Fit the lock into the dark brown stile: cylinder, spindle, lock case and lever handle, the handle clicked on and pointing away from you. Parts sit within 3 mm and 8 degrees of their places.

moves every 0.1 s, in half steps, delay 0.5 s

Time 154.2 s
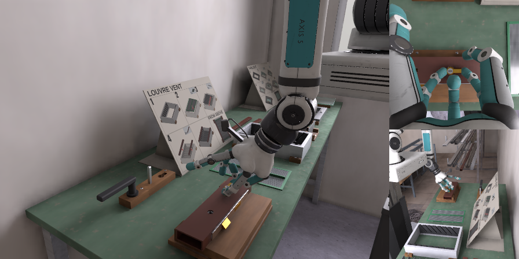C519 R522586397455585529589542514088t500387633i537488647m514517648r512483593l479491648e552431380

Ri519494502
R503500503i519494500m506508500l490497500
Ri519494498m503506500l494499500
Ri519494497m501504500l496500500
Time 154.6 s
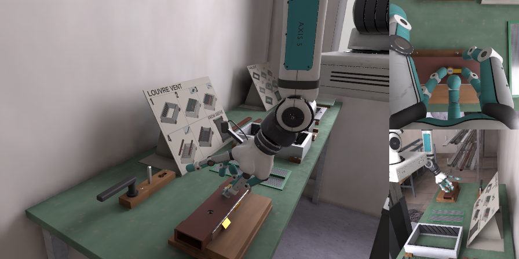C519 R522586397455585529589542514088t500387633i538488647m515517648r512483593l479491648e552432380

Ri519494496l499501500
Ri519494495
Ri518494494
Ri515495494
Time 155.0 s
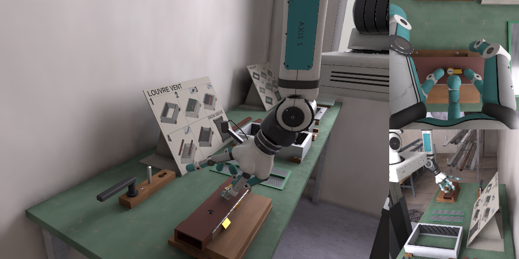C519 R523586397455585529589542514095t500387633i561480649m520525647r512483593l470488647e552432380

Ri512496495
Ri509497496
R500494500i507498497
R497476503501500502500i506498497
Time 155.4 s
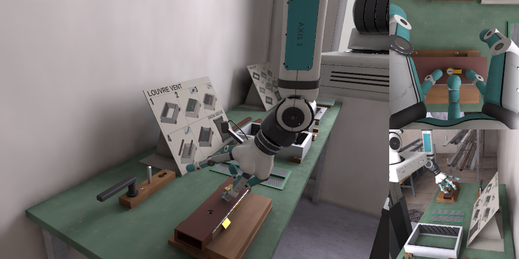C519 R523586397455585529589542514097t500387633i583473645m520528647r512483593l467489647e552432380

R488460507
R463462521501500504500
R436472533504500507500
R420482539505500509500
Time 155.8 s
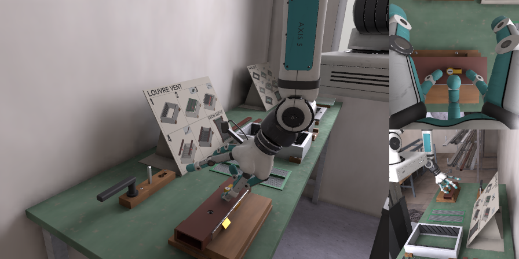C519 R522586397455585529589542514097t500387633i598468639m520528647r512483593l467489647e552431380

R414488541504500507500
R414494541501500504500
R414496541
R414500541499500498500
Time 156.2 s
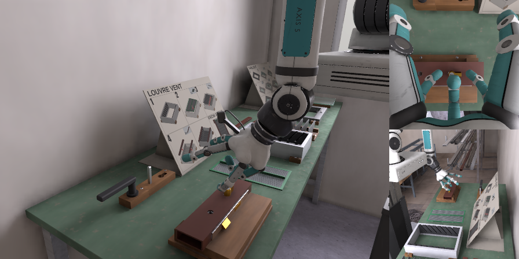C519 R514579401452582531588545515097t500387633i602467637m520528647r512483593l467489647e553426387

R414502541495500494500
R416506540492500491500
R420506539491500489500
R438504529492500491500
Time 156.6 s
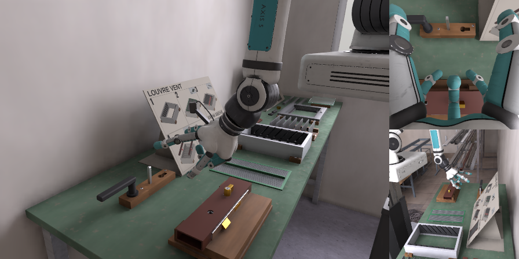C519 R497577409450581532587548516097t500387633i603467637m520528647r512483593l467489647e546427398

R459502519495498494500
R478500511
R491498505500500500500
hold
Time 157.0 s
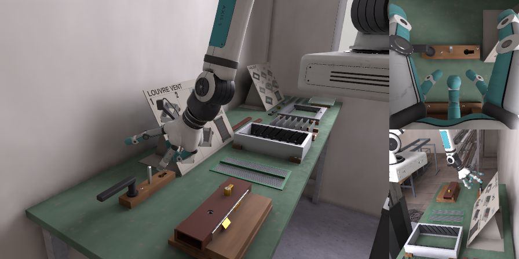C519 R477579417455585528589543514097t500387634i603467637m520528647r512483593l467489647e541431409

hold
hold
hold
hold
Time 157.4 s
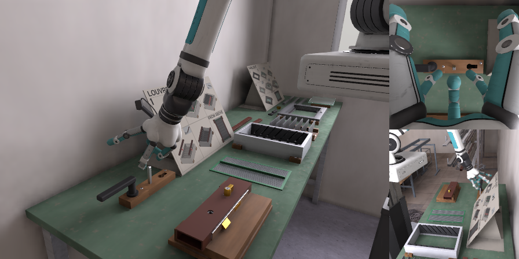C519 R468580421459587525591539513097t500387634i603467637m520528647r512483593l467489647e539433412

R506498500
hold
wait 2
R503512500
R503528500
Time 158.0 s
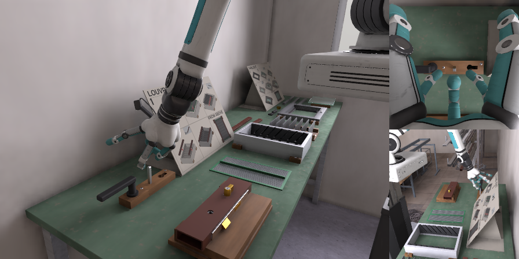C519 R468580421459587526591539513097t500387634i603467637m520528647r512483593l467489647e539433412

R503534500
R503528500500500500500
R503514500
hold
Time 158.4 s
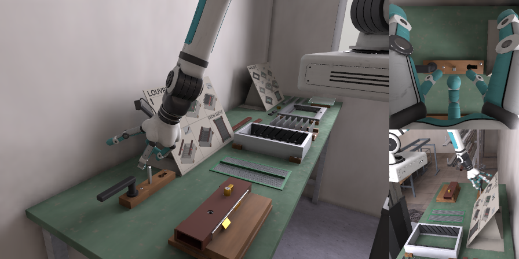C519 R468581421458587526591539513097t500387634i603467637m520528647r512483593l467489647e538434412

hold
hold
hold
Rm495493501l508503501
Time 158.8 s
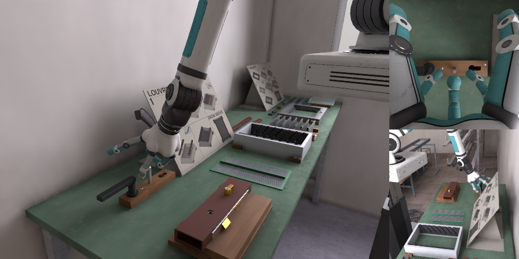C519 R468587421459587526591539513097t500387634i603467637m520528647r512483593l467489647e535439411

Rm493490498l511504498
Rm492489498l512504498
Rm491488495l514505495
Rm492489496l513504496
Rm492489495l512504496
Rm492490494l512504495
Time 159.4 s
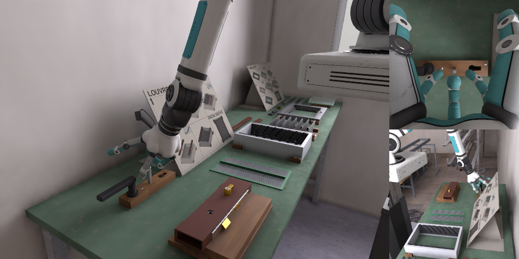C519 R468587421459587526591539513093t500387634i603467637m517524648r512483593l472491648e535439411

Rm492490494l512504494
Rm492490493l512504493
Rm492490493l512505493
Rl511506493
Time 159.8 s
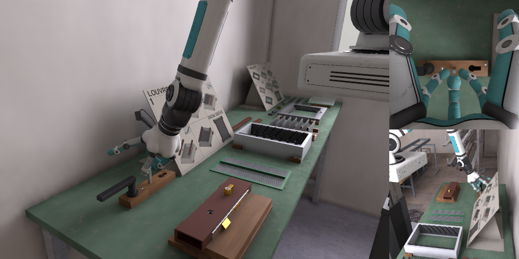C519 R468587421459587526591539513082t500387634i603467637m508511643r512483593l487496643e535439411

hold
R503494500m491492493l510507493
R503476500
R504456499
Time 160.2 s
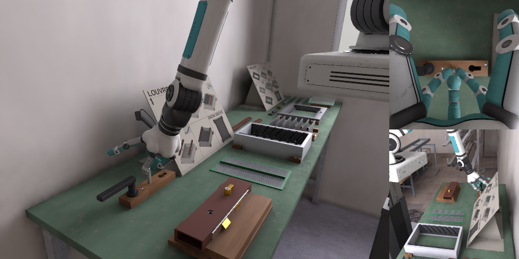C519 R468587421459587526591539513079t500387634i603467637m506506642r512483593l491495642e535439411

R510440497
R518432490
R535438470503500503500
R554450452505500506500
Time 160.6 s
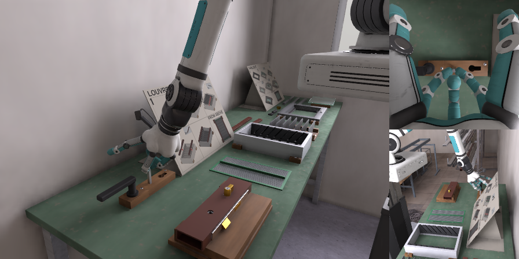C519 R468585421459587526591539513079t500387634i603467637m507506642r512483593l491495642e536437411

R567466436506500510500
R572482427506500510500
R573490423506500508500
R575492424
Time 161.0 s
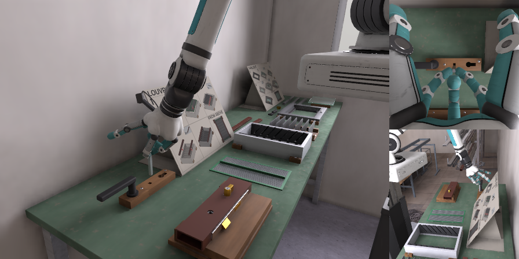C519 R472572418458587526591540513079t500387634i603467637m507506642r512483593l491495642e544426410

R573496425499500498500
R572500424495500494500
R568500425494500490500
R564502430493500488500
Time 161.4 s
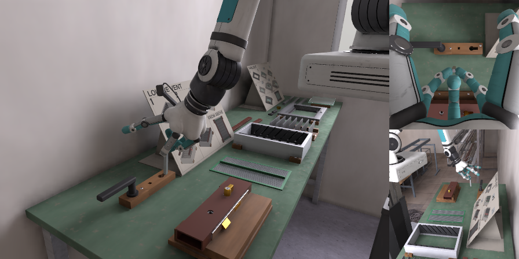C519 R487567402452582530587546515079t500387634i603467636m507506642r512483593l491495642e553420398

R553512448494500490500
R535518468
R517518486
R506514498499500498500
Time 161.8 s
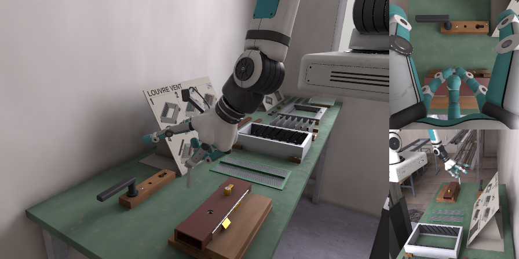C519 R504566383455585528589542514079t500387634i603467636m507506642r512483593l491495642e561418387

R501510502
R501506502
R501504502
hold
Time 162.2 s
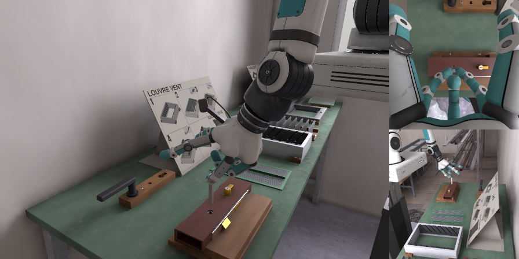C519 R511570376458587526591540513079t500387634i603467636m507506642r512483593l491495642e563419382

hold
hold
hold
hold
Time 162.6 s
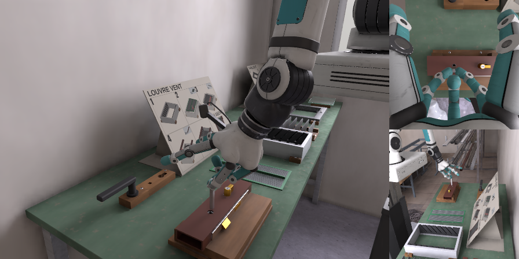C519 R511572376459587526591539513079t500387634i603467636m507506642r512483593l491495642e562420381

R501500504
hold
hold
R501498502
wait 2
R497500500
R496504498
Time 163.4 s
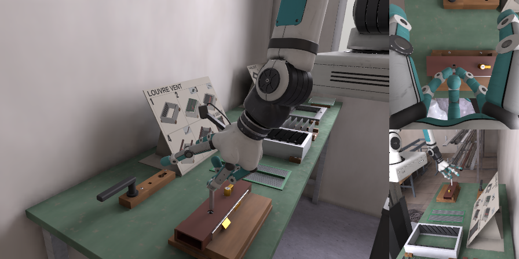C519 R511572377459587526591539513079t500387634i603467636m507506642r512483593l491495642e562421381

R498508501
R501508502
R501508502
R501510502
R501510502
R501508502
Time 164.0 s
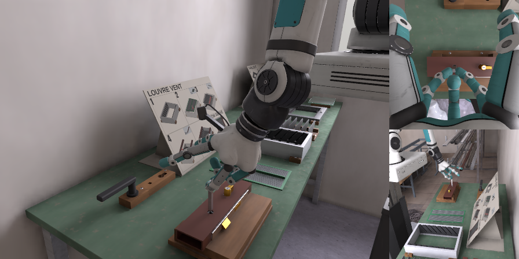C519 R510573376459587526591539513079t500387634i603467636m507506642r512483593l491495642e561422381

R503508503498500501500
R503510503
R504510502498500501500
R504508502497500503500
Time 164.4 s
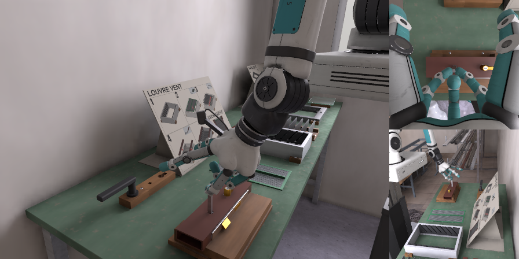C519 R510575376459587526591539513079t500387634i603467636m507506642r512483593l491495642e560423380

R503508503
R503508503498500501500
R503508503498500501500
R503510503498500501500
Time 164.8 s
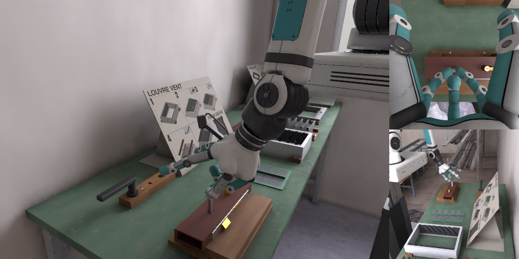C519 R510578376458587525591540513079t500387634i603467636m507506642r512483593l491495642e559425379

R503510503
R501508502
R501508502
R501510502
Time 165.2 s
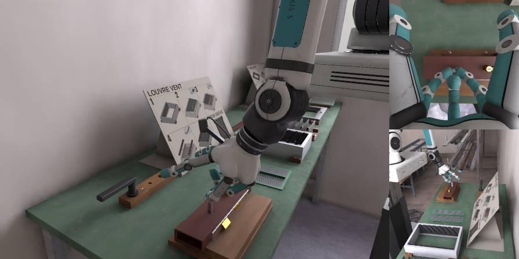C519 R510580377457587524590541512079t500387634i603467636m507506642r512483593l491495642e558427378

R501510502
R501508502
hold
hold
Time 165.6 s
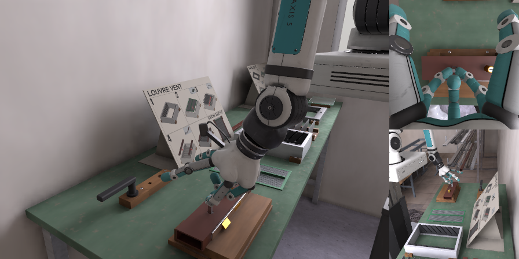C519 R511582377457587524590541512079t500387634i603467636m507506642r512483593l491495642e557429377

hold
Rm505507500r498503511l492497500
Rr498503512
Rr498503511
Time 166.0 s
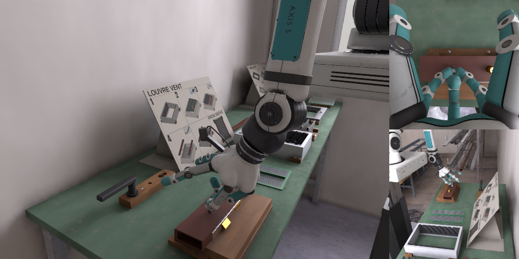C519 R510584377457587524590541512079t500387634i603467636m507506642r512483593l491495642e556430377

Rm505507499r499502508l492498499
Rm504508500r500501507l492499499
Rm506510502r500500506l489498502
Rm508513504r500500506l485496504
Rm509514505r499501506l485496505
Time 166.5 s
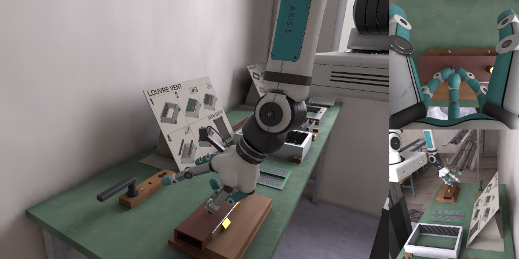C519 R510584377457587524590541512081t500387634i603467636m510511641r511485603l486493642e556430377

Rr499501506
Rr499501506
Rm501502501r499501506
Rr500501503
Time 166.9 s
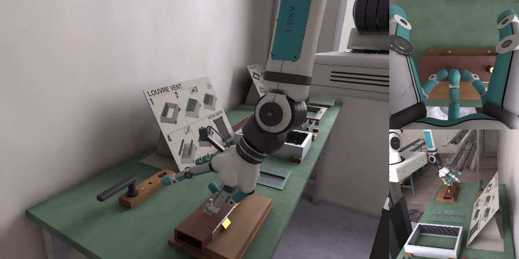C519 R510584377457587524590541512087t500387634i603467636m515519642r510486611l476492642e556430377

R501496502
R495478504499498498500
R486460509497494497500
R464462520497480490500
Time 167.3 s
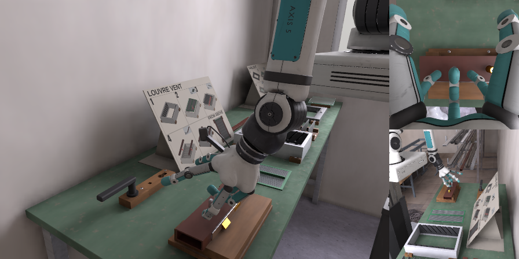C519 R510584377457587524590541512096t500387634i603467636m523531646r509487618l464488646e556430377

R442474528493464482500
R434484530493458482500
R439490530493458485500
R439492527491456489500
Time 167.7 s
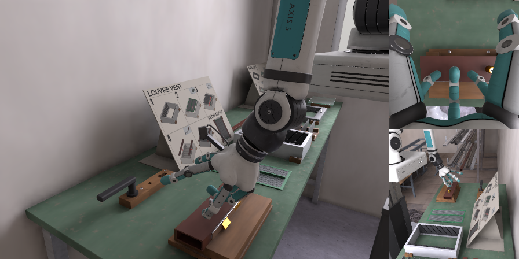C519 R509580377457588522590541514095t500387634i603467636m523531647r509488620l464488646e557426380

R438492529491452495500
R442494528490452498500
R450496524493456501500
R456500522493460504500
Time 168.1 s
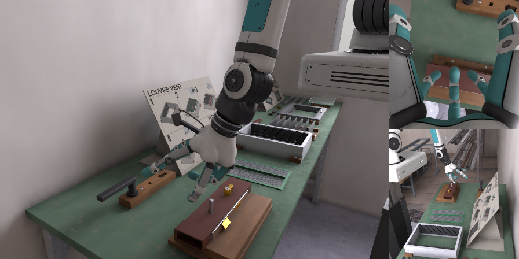C519 R497576382464593508588531535095t500387634i603467636m523531647r509488620l464488646e552423395

R457500520491462508500
R453500521492458512500
R447504524493452514500
R445506525493450516500
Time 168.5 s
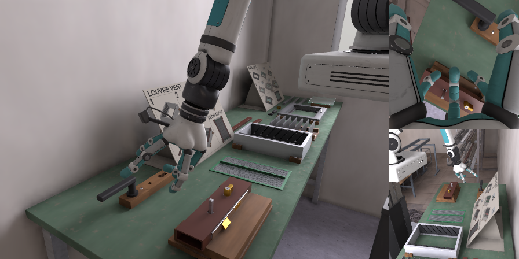C519 R484575387468594490572531562095t500387634i603467636m523531647r509488620l464488646e546425406

R448508525491450521500
R451508523492452525500
R453508521495454525500
R460506518495460522500
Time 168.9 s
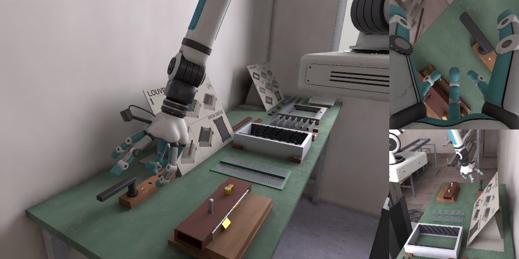C519 R473576392469591474546538580095t500387634i603467636m523531647r509488620l464488646e540430415

R472504513494472515500
R485502510498484510500
R494500505500492506500
R498498501
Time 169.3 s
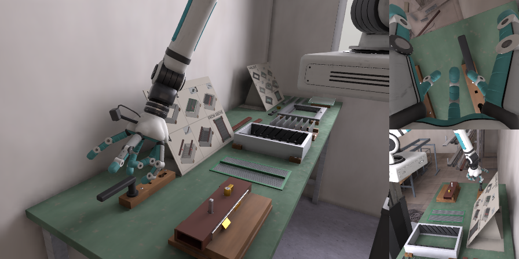C519 R461578396468585458507547588095t500387634i603467636m523531647r509488620l464488646e534439424

hold
hold
hold
hold
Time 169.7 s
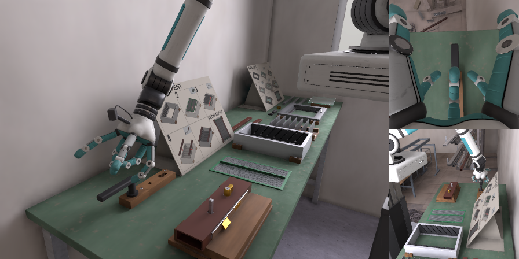C519 R455580399468580449485548586095t500387634i603467636m523531647r509488620l464488646e532444428

hold
R504496499
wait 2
R503500500
R504514502
R504528502
